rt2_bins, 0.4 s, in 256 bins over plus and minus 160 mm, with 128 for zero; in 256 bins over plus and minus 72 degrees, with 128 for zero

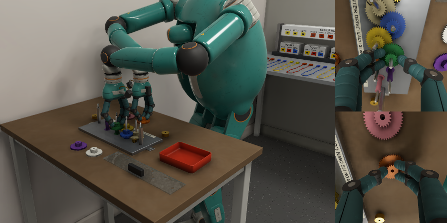R 339 58 24, -1 0 -100, -91 -41 1, 10, tips 0 -14 145, 12 13 147, -12 13 146. L 470 150 59, -1 0 -100, 91 41 -1, 21, tips 0 20 146, 12 -18 146, -12 -18 146. Base. Camera 741 1223 506, -38 -86 -35, -92 40 0

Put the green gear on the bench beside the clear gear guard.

0 128 128 128 128 128 128 223 128 119 131 128 137 130 128 136 130 128 128 128 128 128 128 230 128 128 128 128 133 128 128 132 128 128 128 128
